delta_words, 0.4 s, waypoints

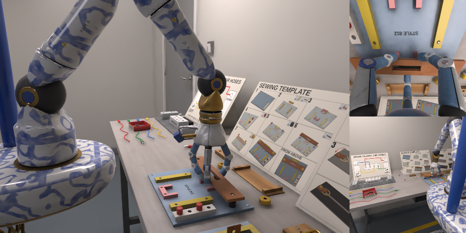R 93 315 655, -1 100 -1, 21 1 98, 55, tips 0 -33 146, 28 16 145, -36 19 147. Base. Camera 360, 0 22 97, 100 0 0

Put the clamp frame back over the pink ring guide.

R down 9 tipaway 0 close 16t500505499i494497498m515493496
